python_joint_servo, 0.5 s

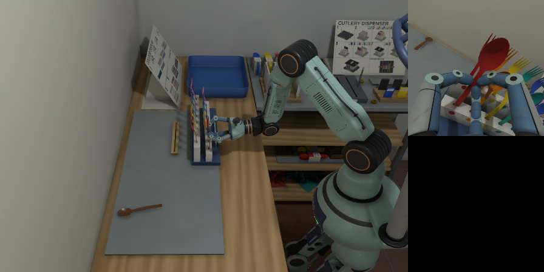R joints 44 44 124 -51 -82 98, 503 -251 1006, 99 10 -11, 10 -99 1, 8, tips 0 -15 132, 9 5 132, -9 6 131. Torso joints 303. Base. Camera 523 910 1973, -1 -76 -65, -100 -1 2
arm.servo_j([0.776, 0.769, 2.172, -0.888, -1.432, 1.704])
arm.gripper.move(0.008)
arm.move_thumb(0.000, -0.015, 0.132)
arm.move_index(0.009, 0.005, 0.132)
arm.move_middle(-0.009, 0.006, 0.131)
torso.move(0.303)
base.move(0.000, 0.000, 0.000)

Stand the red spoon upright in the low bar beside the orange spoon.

arm.servo_j([0.775, 0.784, 2.165, -0.886, -1.438, 1.698])
arm.gripper.move(0.000)
arm.move_thumb(0.000, -0.009, 0.129)
arm.move_index(0.008, 0.001, 0.130)
arm.move_middle(-0.008, 0.002, 0.130)
